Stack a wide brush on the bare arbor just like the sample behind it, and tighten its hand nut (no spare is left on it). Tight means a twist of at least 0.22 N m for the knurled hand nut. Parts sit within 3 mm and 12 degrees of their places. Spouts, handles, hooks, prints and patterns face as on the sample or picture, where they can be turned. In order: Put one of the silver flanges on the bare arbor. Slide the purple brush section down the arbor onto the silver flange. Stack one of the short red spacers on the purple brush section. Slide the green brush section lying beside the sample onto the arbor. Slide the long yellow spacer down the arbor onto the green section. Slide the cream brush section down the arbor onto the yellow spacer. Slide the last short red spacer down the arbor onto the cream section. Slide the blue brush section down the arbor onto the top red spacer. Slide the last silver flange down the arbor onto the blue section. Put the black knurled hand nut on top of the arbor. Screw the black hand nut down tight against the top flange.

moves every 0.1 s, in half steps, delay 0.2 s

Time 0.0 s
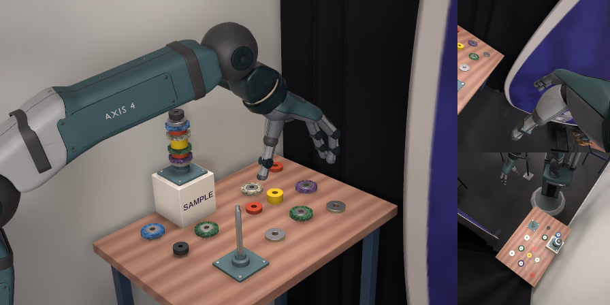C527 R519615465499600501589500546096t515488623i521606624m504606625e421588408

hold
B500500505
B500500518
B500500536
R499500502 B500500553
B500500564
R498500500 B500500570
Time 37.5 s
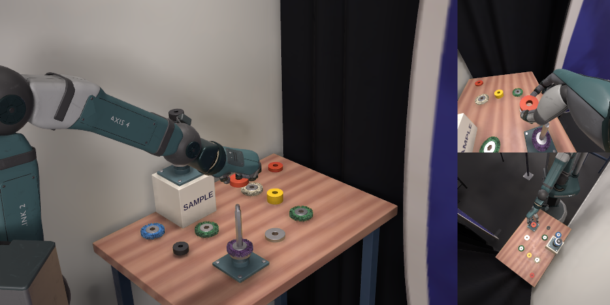C527 R497662537496581559600500506022t515520624i515571625m506545563e413577451

R498506476
R500504490
hold
hold
R502506500
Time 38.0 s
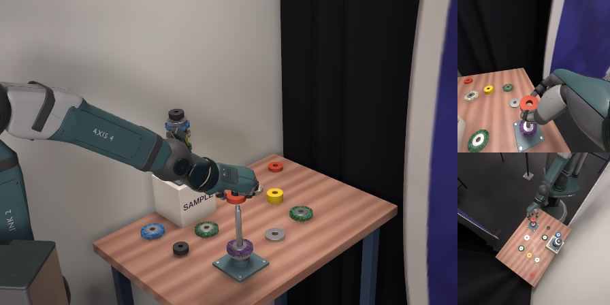C527 R495665527499581559600500501022t515520624i515571625m506545563e408577447

R504514499
R504520499
R502520500
R500520500502500500500
R500520500
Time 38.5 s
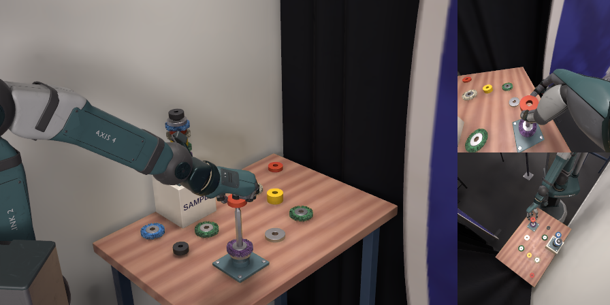C527 R496667527499581559600500500022t515520624i515571625m506545563e410577448

R500520500500500500500
R500520500
R500526500
R500532500
R500544500
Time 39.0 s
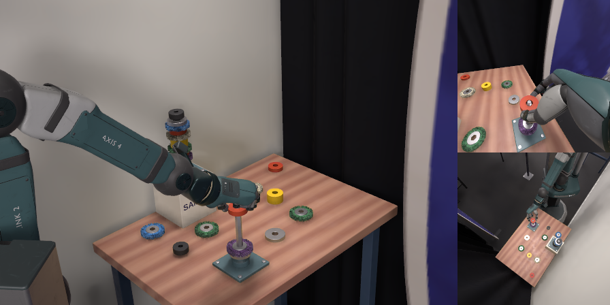C527 R496673527500581559600500500022t515520624i515571625m506545563e413577450

R500552500
R500560500
R500560500
R500550500
R500538500
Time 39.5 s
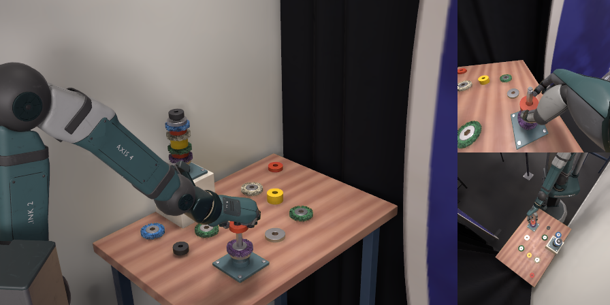C527 R496684527500581559600500500022t515520624i515571625m506545563e421578457

R500526500
R500518498
R501510498
hold
hold
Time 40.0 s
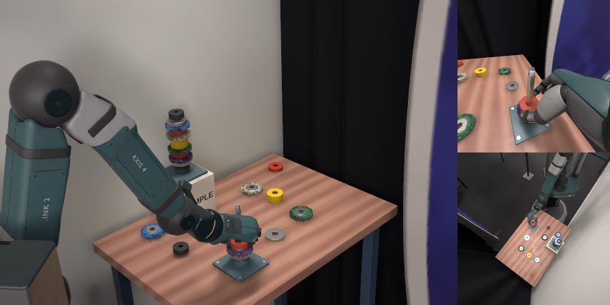C527 R496694527500581559600500500022t515520624i515571625m506545563e429580463

hold
R500500500t500506499i501494499
Rt499500500i500499500
R500498500t500498500i500502500
R500494500t500496500i500504500
R500480500t500490500i500511500m500499503
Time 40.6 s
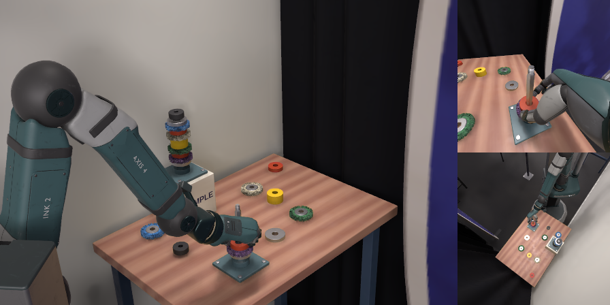C527 R496694527500581559600500500023t516520624i516571625m506545563e429580463

R500464500t500485500i500516500m500499506
R500440500t499489500i500513500
R500420500t499495500m500500506
R500406500m500500506
R498404500
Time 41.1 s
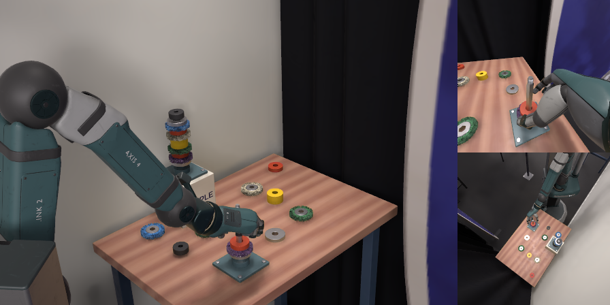C527 R496687527500581559600500500044t516506625i515587625m506544568e423578458

R497418505498498500500m500500503
R496438511496494499500
R491460523492488500500
R485478532487484499500
R479494544485476497500
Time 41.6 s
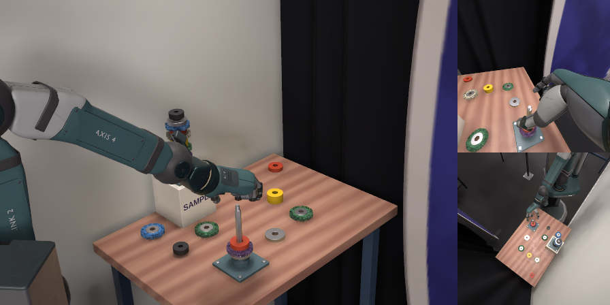C527 R495665528499582558600500502046t515505625i515589625m506543574e409577447

R473504553483472498500
R469516561481468496500
R467524563481466496500
R466536565482466494500
R465542563484466493500
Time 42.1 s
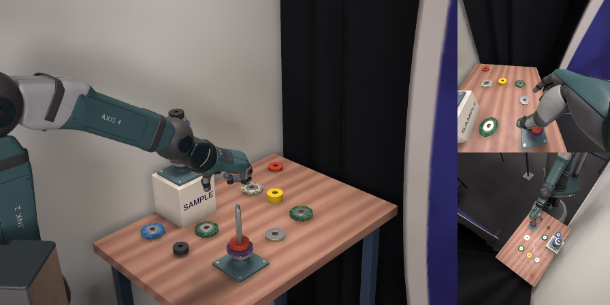C527 R489664538490589544597500524046t515505625i515589625m506543574e413577450

R465552563484466493500
R465558561486466491500
R468566557486466491500
R470572550486468491500
R476576540488472491500
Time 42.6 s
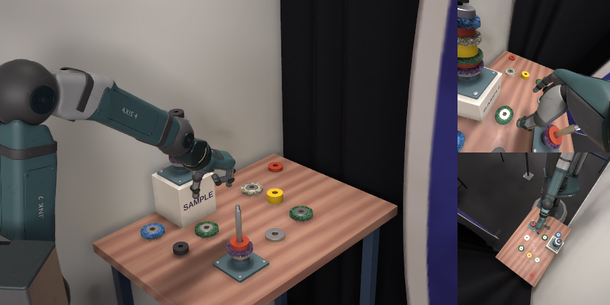C527 R481676553485595526586500552046t515505625i515589625m506543574e422579463

R482578531492478492500
R488564517497486495500
R494546508499494496500
R497524503500498498500
R498510500
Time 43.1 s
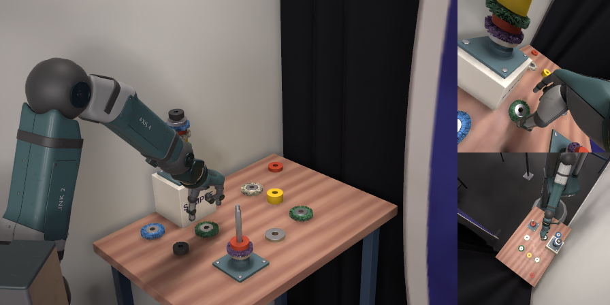C527 R476694562487598513572500569046t515505625i515589625m506543574e430584478

hold
hold
hold
R500514500
R502528500
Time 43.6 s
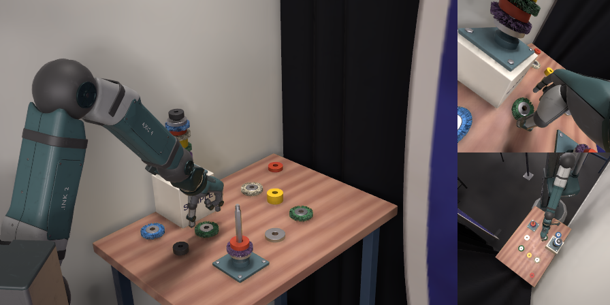C527 R476699562488598513571500570046t515505625i515589625m506543574e431585480

R502536500
R500532500
R500524498
R500516500
R500510500
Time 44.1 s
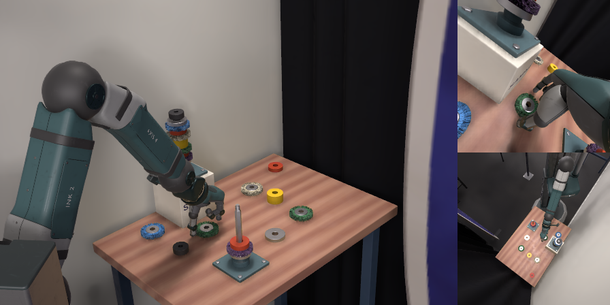C527 R476705562488598513571500570046t515505625i515589625m506543574e433587484

hold
hold
Rt500503500i500495500
hold
Rt500503500i500495500
Rt500503500i500495500
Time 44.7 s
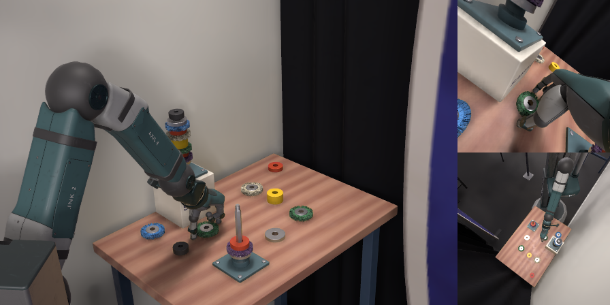C527 R476707562488598513571500570044t515506625i515586625m506543574e434588485

Rt500503500i500495500
Rt500503500i500495500
Rt500503500i500495500
Rt500499500i500499500
Rt500504500i500496500m500500499
Rt500508499i500493499m500500497
R500500500500502502500
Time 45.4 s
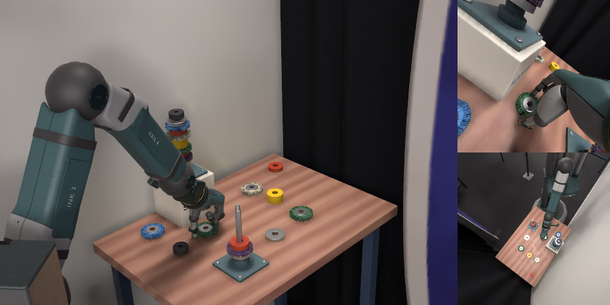C527 R476707562488598513571500570038t515509625i515579625m506543574e434588485

R500500500503506503500t501509499i501491499m500500497
R501500498508512506500m500500497
R501500498510518510500m500500497
R501500496515524513500t500508500m500500497
R501500496517526512500
R501502494520528514500m500500497
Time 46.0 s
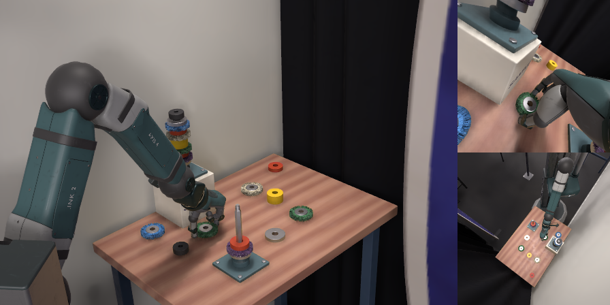C527 R476707562485597518576500564036t515510624i515578625m506544569e434588485

R501502496522528513500
R501502494524526513500m500500497
R501502494525524511500
R501504494527524510500
R499504496527522510500m500501499
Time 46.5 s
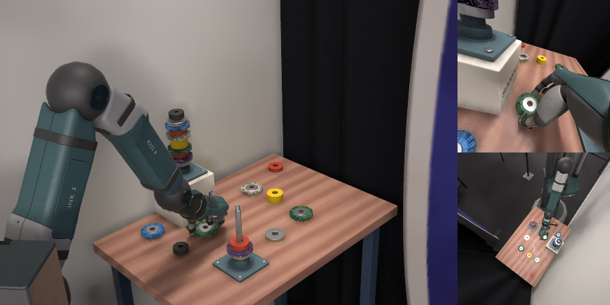C527 R476707562481590539590500544036t515510624i516578625m506544565e435588484

R499504496527520510500
R499504494529520510500
R499506494528518508500
R499504496524512505500
R500502498519508504500
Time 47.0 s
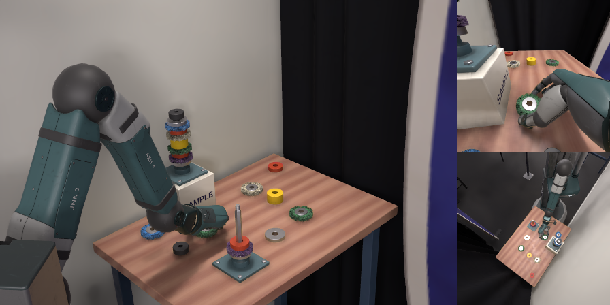C527 R476707561483575563597500526036t515510624i516578625m506545563e437590487

R500486498511506502500
R501470498
R503444495498500499500
R506426490494500499500
R512408481491500498500
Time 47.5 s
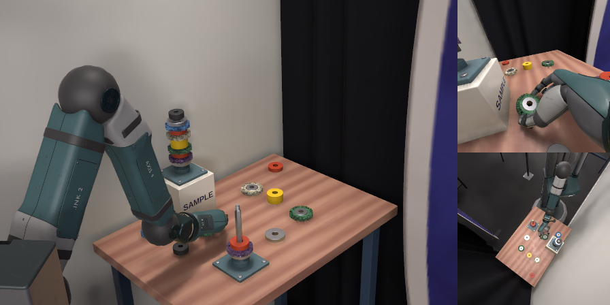C527 R476704561486565574598500519036t515510624i516578625m506545563e437591487

R518402469489502498500
R524402460485502497500
R528406452485504497500
R533412445485506497500
R536418440483506498500
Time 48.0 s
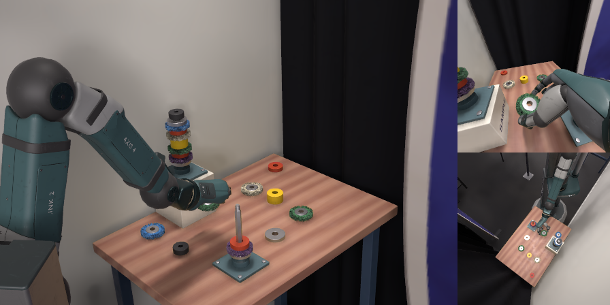C527 R480682555488572569598500518036t515510624i516578625m506545563e424580466

R539432436481506498500
R540450433481506496500
R540476433479504497500t502509500i500492499
R537498438479502499500
R531510450483502498500
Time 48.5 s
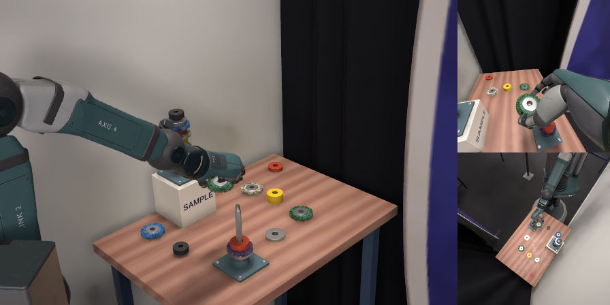C527 R489663539493581558599500513036t515510624i516578625m506545563e411577449

R524514462487500499500
R513510478
R506504490
hold
R501500498500500500500t499509499
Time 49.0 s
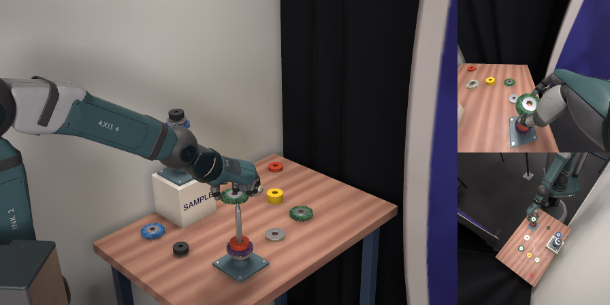C527 R495665528494588547599500512036t516510625i515578625m506545563e410577448

hold
hold
R502506501498498499500
R503514503
R503518503498498500500
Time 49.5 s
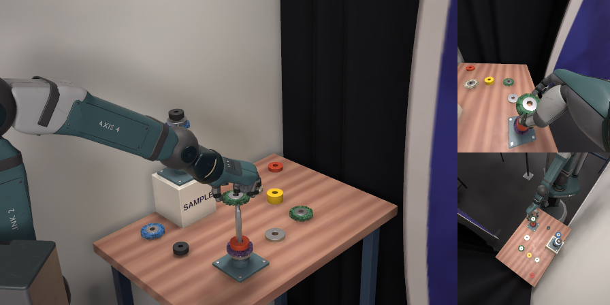C527 R495665527494588547599500511036t515510624i515578625m506545563e410577448

R500518500
R500518498
R500518500
R500520500
R500520500
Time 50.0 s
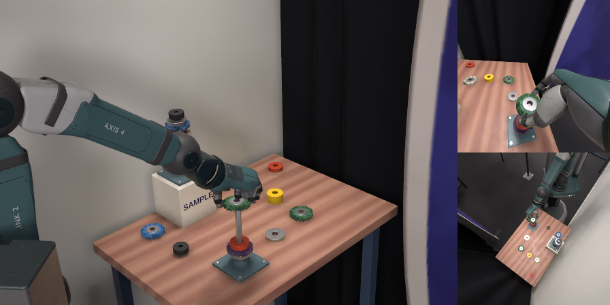C527 R496669527494589545599500513036t515510624i515578625m506545563e412577450

R500522500
R500528500
R500536498
R500544498
R500550500
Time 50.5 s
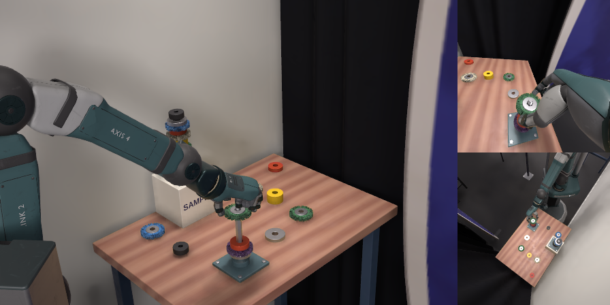C527 R496674528494589545599500513036t515510624i515578625m506545563e415577453

R500552500
R500546498
R500534498
R500524500
R500518500
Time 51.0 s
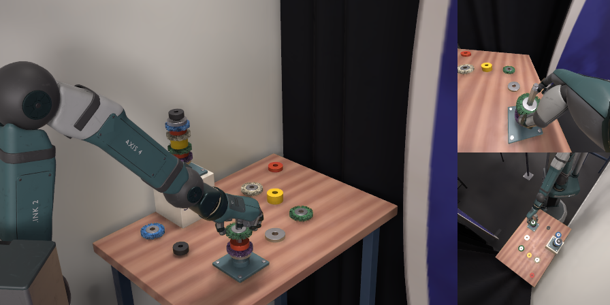C527 R496687528494589545599500513036t515511624i515579625m506545563e423578459

hold
hold
hold
Rt500504500i501495500
Rt499500500i500499500
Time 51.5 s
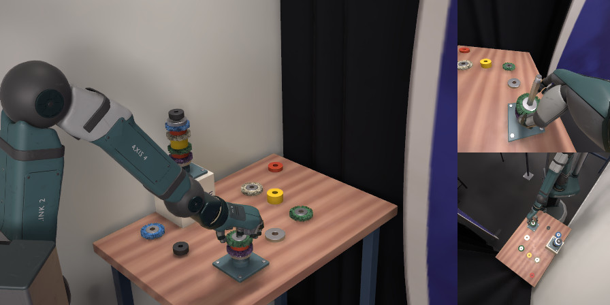C527 R496691527494589545599500513036t515511624i515579625m506545563e426579461

R500496500t500498500i500502500
R500492500t500496500i500504500
R500480500t500494500i500508500m500499503
R500464498m500500506
R500440500t500499500m500499507
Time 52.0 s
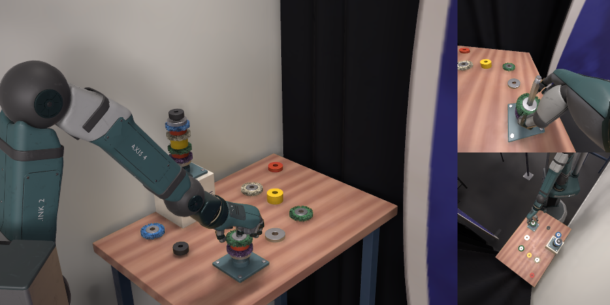C527 R496691528494589545599500513038t515509624i515580625m506545563e425579460

R500420500i500501500m500500506
R500412500t500502500m500500505
R500418500
R502432510500498500500m500500502
R507452523500496500500
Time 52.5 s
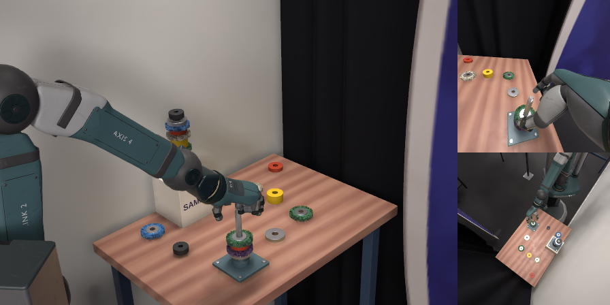C527 R496674527494589545599500513045t515505624i515587625m506544572e415577452

R517470547500494500500m500500501
R526484570500492500500
R533500591500490500500
R536512603500488500500
R537522606502488500500
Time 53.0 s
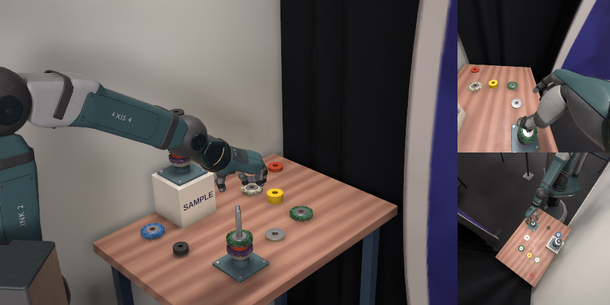C527 R499663536492589545599500517044t515506624i515587625m506544574e416577453

R537528606502490500500
R536534604502492500500
R536542603502492500500
R535548599501492498500
R534554595501492498500
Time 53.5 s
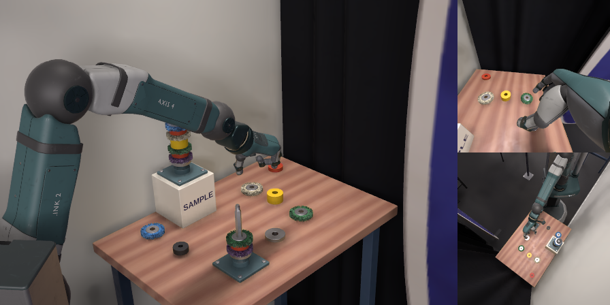C527 R508668562488589544597501526044t515506624i515587625m506544574e433583472

R533564591502494500500
R530572583502496500500
R524576566502496500500
R517576547
R510564526
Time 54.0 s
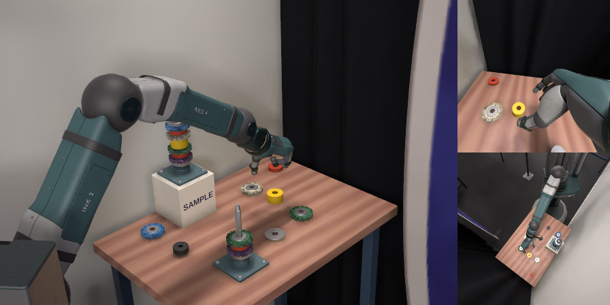C527 R516681584485589543595501531044t515506624i515587625m506544574e447597492

R505548511
R502524501
hold
hold
R500500500
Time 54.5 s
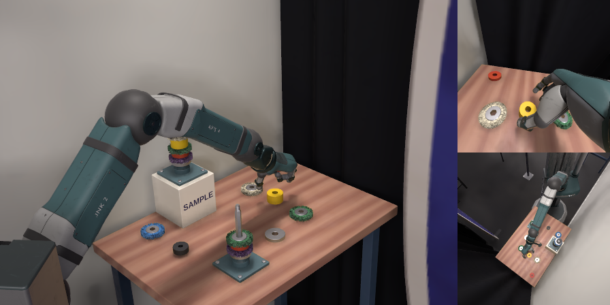C527 R519697593485589543594500533044t515506624i515587625m506544574e453607499

hold
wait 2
R500514500t500505500i500495500
R500530498
R500536498t500505500i500495500
R500532500t500503500i500497500
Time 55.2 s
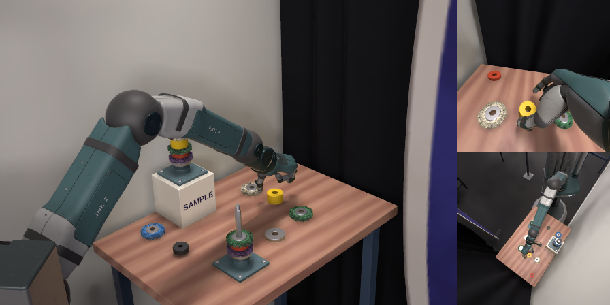C527 R519698593485589543594500533043t515507624i515586625m506544574e453607500

R500524500t501512499i501488499m500500498
R500518500t500503500i500496500m499500500
Rt500499500i500502500m500500501
R500504500m500500501
hold
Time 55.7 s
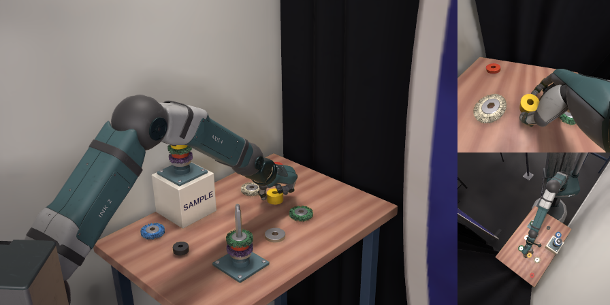C527 R519706593485589543594500533027t515517624i516575625m506544573e455610502

hold
Rt500506500i500495500
hold
Ri500495500
Rt500504500i500495500
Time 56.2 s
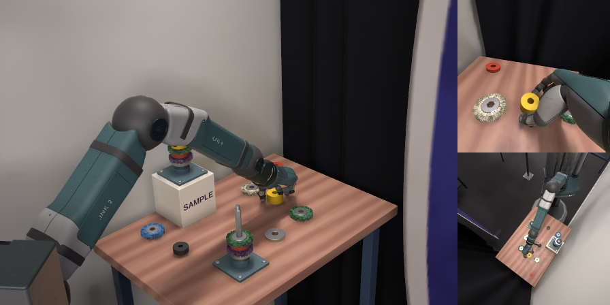C527 R519706593485589543594500533031t515515624i515578625m506544574e455611502

Rt500503500i500495500
Rt500503500i500495500
Rt500499500i500499500
Rt500505499i500495499m500500499
Rt501510498i501490498m500500497
Rt501513498i501488498
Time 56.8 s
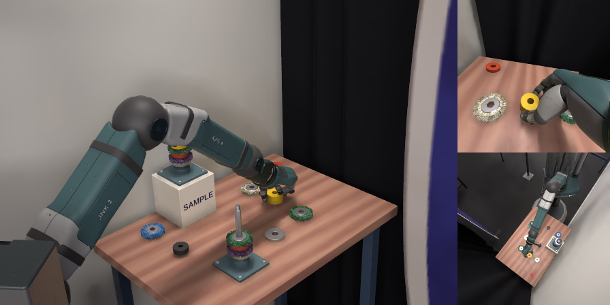C527 R519706593485589543594500533024t515519624i515573626m506544574e455611502

R500496500m500500497
R500484498t501513498i502487498m500500497
R497466497i502487497m500500497
R495446489m500500497
R494428481
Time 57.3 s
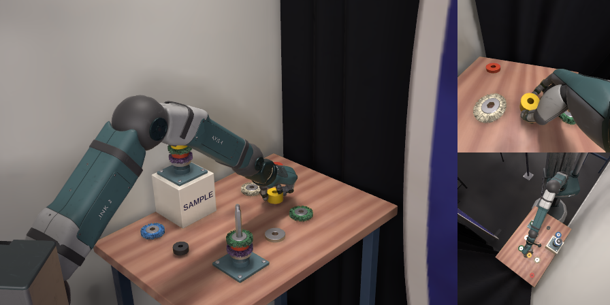C527 R519705593485589543594500533022t515521624i515572626m506544570e455610501

R488416464t501514497m500500497
R480412451500502500500
R475414438500504500500m500500497
R474422430498504500500
R472428424498504500500i501487497m500501498
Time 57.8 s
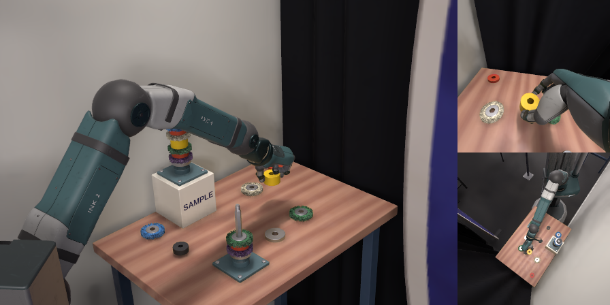C527 R517687586486589544595499532022t515521624i516571625m506544566e448598492

R469434421498504500500
R468440415498506500500
R467446411498506500500
R466456407498508500500
R465464403500508500500
